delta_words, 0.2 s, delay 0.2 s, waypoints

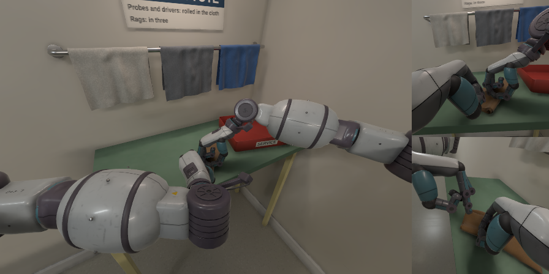R 18 425 442, -5 96 -29, -98 0 17, 0, tips 24 49 134, 28 65 136, 9 56 79. L -15 382 385, 17 76 63, 63 41 -66, 0, tips 33 -54 103, 26 -61 154, 8 -54 93. Base. Head -17 33. Camera 437, 0 54 84, 100 0 0

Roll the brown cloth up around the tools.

R right 0 cw 1t502511494i502489493m500499501 L right 12 down 16 away 6 tipright 1t497499497i500503499m500500500 B500500500
